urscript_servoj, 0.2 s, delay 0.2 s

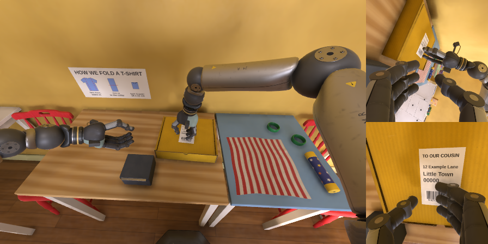R joints 105 11 -114 86 -59 16 -99, 570 17 106, 4 17 -98, -5 -98 -18, 30, tips 0 -25 145, 23 22 147, 0 23 146, -23 23 147. L joints 95 92 -112 125 -18 25 -108, 479 228 204, 40 -82 -40, 27 -31 91, 25, tips 0 23 145, 23 -21 146, 0 -21 147, -23 -21 147. Torso joints 685. Base. Head 2 46. Camera 135 5 633, 69 2 -72, 3 -100 0
servoj([1.8298, 0.1886, -1.9965, 1.4970, -1.0249, 0.2811, -1.7351]) # right
rq_move(194) # right
set_thumb([0.000, -0.025, 0.145]) # right
set_index([0.023, 0.022, 0.147]) # right
set_middle([0.000, 0.023, 0.146]) # right
set_ring([-0.023, 0.023, 0.147]) # right
servoj([1.6520, 1.6131, -1.9461, 2.1812, -0.3097, 0.4307, -1.8788]) # left
rq_move(204) # left
set_thumb([0.000, 0.023, 0.145]) # left
set_index([0.023, -0.021, 0.146]) # left
set_middle([0.000, -0.021, 0.147]) # left
set_ring([-0.023, -0.021, 0.147]) # left
set_torso([0.685])
set_base([0.000, 0.000, 0.0000])
set_head([0.0300, 0.8010])

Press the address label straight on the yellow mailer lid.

servoj([1.7974, 0.2104, -1.9820, 1.4878, -1.0030, 0.2743, -1.6980]) # right
set_thumb([0.000, -0.024, 0.145]) # right
set_index([0.023, 0.023, 0.147]) # right
set_middle([0.000, 0.023, 0.147]) # right
set_ring([-0.023, 0.023, 0.146]) # right
servoj([1.6516, 1.6132, -1.9463, 2.1804, -0.3093, 0.4317, -1.8792]) # left
set_index([0.023, -0.022, 0.146]) # left
set_middle([0.000, -0.020, 0.146]) # left
set_ring([-0.023, -0.021, 0.146]) # left
set_base([0.000, 0.000, -0.0002])
set_head([0.0288, 0.8021])
